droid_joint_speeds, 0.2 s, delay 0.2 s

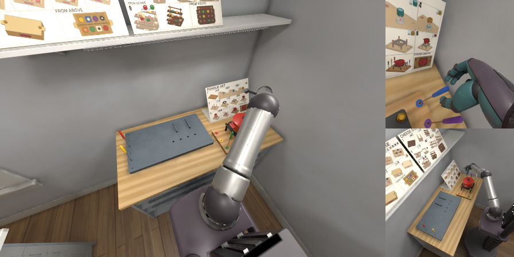R joints 54 61 1 51 -2 25 1, 530 -611 214, 6 -10 -99, 60 -79 11, 35, tips 15 22 125, 24 71 125, 6 72 125, -9 39 64, -22 39 57. Torso joints 809. Base. Camera 14 120 832, 60 -26 -76, -39 -92 0

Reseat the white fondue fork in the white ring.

[0.60, -0.29, 0.49, 0.47, 0.12, -0.01, -0.67, 0.64, 0.000, 0.000, 0.000, 0.000, 0.000, 0.000, 0.000, 0.000, 0.000, -0.005, 0.005, 0.003, 0.000, 0.000, 0.000, 0.000, 0.000, 0.000, 0.00]
